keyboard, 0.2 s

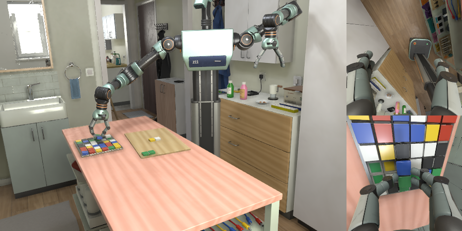R -440 513 1556, -19 98 -9, -87 -21 -45, 25, tips 0 -21 145, 12 21 146, -12 21 146. L 523 172 1629, 0 100 0, -100 0 4, 126, tips 0 75 145, 12 -74 147, -12 -74 147. Base. Camera 564, -1 26 97, 100 4 0

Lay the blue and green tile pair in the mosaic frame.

R> a3 f1 w1 e1 x14
